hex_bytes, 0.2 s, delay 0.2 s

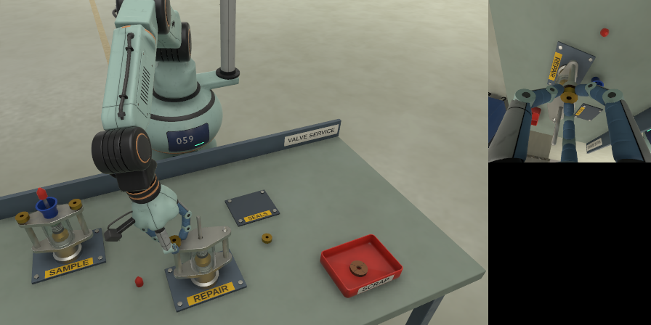R -149 600 510, 21 98 7, -23 -2 97, 23, tips 0 -19 146, 16 9 144, -19 9 146. Base. Camera 1566, 0 61 79, 100 0 0

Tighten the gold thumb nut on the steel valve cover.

80C80C8078107EE2FFC448007BE80283881F8007CA81C7FA800800800
